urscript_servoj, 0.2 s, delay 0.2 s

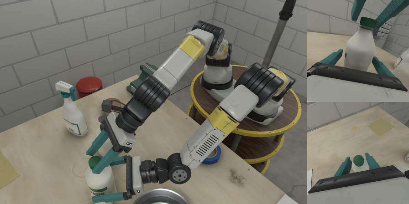R joints -31 53 -19 49 -24 46 44, 889 49 226, 69 -15 -71, -20 -98 1, 56. L joints 6 54 5 85 127 43 -158, 894 45 109, 82 -54 -17, -55 -84 1, 110. Camera 989 445 791, -46 -58 -67, -79 62 1
servoj([-0.5428, 0.9262, -0.3242, 0.8631, -0.4145, 0.7950, 0.7653]) # right
rq_move(126) # right
servoj([0.1131, 0.9341, 0.0800, 1.4914, 2.2117, 0.7483, -2.7495]) # left
rq_move(0) # left

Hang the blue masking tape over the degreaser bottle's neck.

servoj([-0.5565, 0.9032, -0.3315, 0.8972, -0.4191, 0.7878, 0.7740]) # right
servoj([0.1204, 0.9172, 0.0766, 1.5229, 2.2151, 0.7634, -2.7597]) # left
